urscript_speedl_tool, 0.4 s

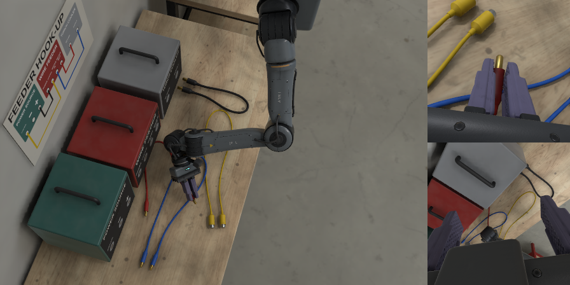R -178 1361 1210, -3 99 -13, 85 9 52, 94. L -37 1850 625, 27 61 -74, -82 -25 -51, 14. Base. Camera 1913, 2 91 41, 100 -2 0

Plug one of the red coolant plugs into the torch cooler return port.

speedl(in_tool([0.000, 0.000, 0.000, 0.00, 0.00, 0.00]), a=5) # right
rq_move(0) # right
speedl(in_tool([0.017, 0.003, 0.019, 0.00, 0.00, 0.00]), a=5) # left
rq_move(255) # left
set_base([0.000, 0.000, 0.000])
